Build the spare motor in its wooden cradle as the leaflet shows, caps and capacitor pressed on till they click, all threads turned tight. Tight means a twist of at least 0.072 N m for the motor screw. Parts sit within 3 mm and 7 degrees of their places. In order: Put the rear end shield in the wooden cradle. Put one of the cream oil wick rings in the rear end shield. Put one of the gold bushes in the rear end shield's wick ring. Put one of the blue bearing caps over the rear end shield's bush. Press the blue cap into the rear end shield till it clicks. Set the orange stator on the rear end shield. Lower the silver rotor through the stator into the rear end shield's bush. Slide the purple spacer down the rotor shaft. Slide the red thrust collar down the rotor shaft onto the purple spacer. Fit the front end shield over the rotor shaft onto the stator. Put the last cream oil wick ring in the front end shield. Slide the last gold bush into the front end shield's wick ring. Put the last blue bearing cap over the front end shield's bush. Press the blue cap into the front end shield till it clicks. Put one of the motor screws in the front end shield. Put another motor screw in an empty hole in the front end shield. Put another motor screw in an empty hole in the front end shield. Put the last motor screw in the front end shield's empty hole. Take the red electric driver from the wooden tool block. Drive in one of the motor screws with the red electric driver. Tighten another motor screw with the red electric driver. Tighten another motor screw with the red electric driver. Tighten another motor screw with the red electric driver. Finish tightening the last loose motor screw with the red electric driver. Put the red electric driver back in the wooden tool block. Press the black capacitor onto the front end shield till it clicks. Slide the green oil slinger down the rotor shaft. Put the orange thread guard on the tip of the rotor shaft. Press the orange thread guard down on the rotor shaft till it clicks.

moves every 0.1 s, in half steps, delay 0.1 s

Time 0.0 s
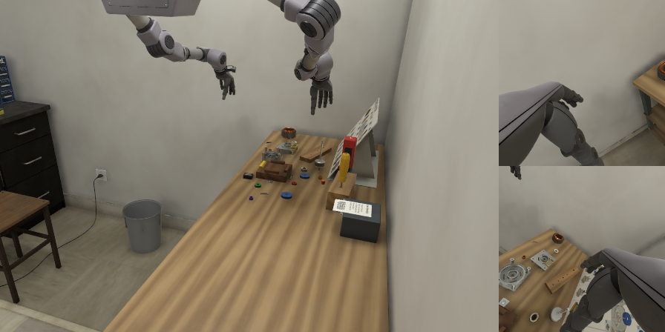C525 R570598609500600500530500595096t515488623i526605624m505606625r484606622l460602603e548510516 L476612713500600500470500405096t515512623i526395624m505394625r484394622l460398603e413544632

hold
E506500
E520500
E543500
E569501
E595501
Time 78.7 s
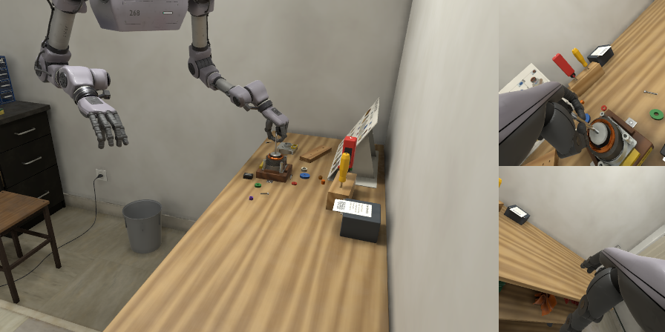C525 R408594486518593469573466441096t515488623i526605624m505606625r484606622l460602603e330561577 L532631595508600496417509554000t515464609i521447610m505455563r488458557l472460551e449569663

L500510500
L501510498
L500508500
L500506500
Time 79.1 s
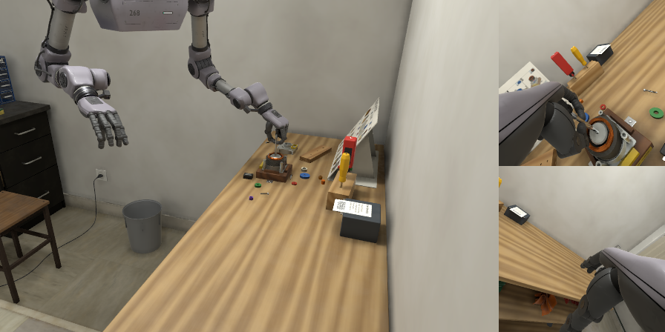C525 R408594486518593469573466441096t515488623i526605624m505606625r484606622l460602603e330561577 L532633595508600496416509554000t515464609i521447610m505455563r488458557l472460551e449569662

hold
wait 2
L500500500t501496498i499504498
L500500500500502500500t499500500i500501500
Lt500501500i500499500
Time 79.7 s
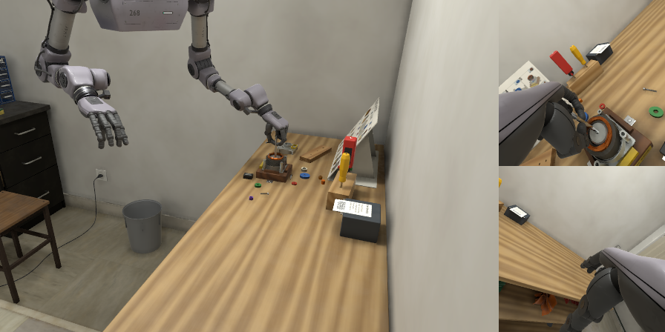C525 R408594486518593469573466441096t515488623i526605624m505606625r484606622l460602603e330561577 L532634595508600496417509554000t515464609i521447610m505455563r488458557l472460551e448569661

hold
Lt501501499i500499499
L500496500i500499499
L499474502t500505500i500495500m500500501
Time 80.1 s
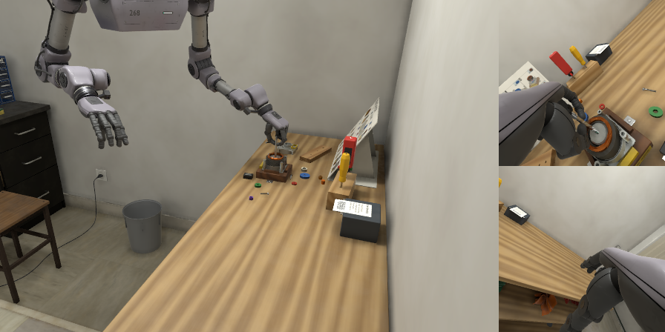C525 R408594486518593469573466441096t515488623i526605624m505606625r484606622l460602603e330561577 L532634595508600496417509555001t515466608i522445609m505455563r488458557l472460551e449569662

L499450502t500508500i501490500m500501505r500501504l500501504
L499438502t500508500i501490500m500502507r500502506l501502505
L501438498t501504500m500501507r500502507l500502507
L501450498i500498500m500500506r500501505
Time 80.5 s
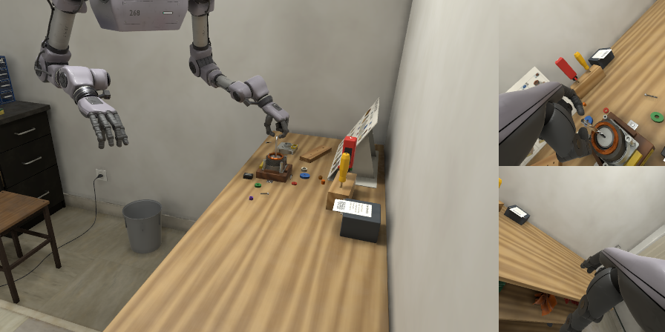C525 R408594486518593469573466441096t515488623i526605624m505606625r484606622l460602603e330561577 L532624595508600496417509555012t515473608i523435609m505457569r489460561l473462555e450568665

L500464500r500500503l500500503
L499482502r500500502
L500494500l500500501
Lm500500501
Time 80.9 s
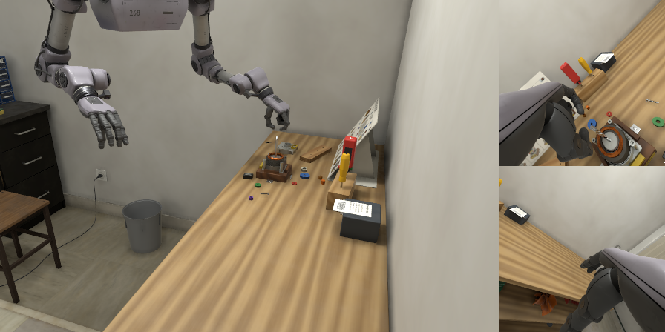C525 R408594486518593469573466441096t515488623i526605624m505606625r484606622l460602603e330561577 L532618595508600496417509555013t516473608i523434609m505457573r489460565l473462559e451566668

hold
B501500500
B506496500
B516488499
B529480499
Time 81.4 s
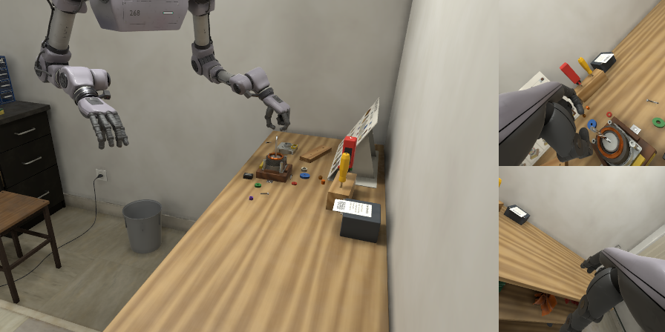C525 R409594485518593470573466441096t515488623i526605624m505606625r484606622l460602603e330561576 L533618594508600496417509555013t516473608i523434609m505457574r489460566l473462559e452566667

B540473498
B548467498
B552464497
B554463498
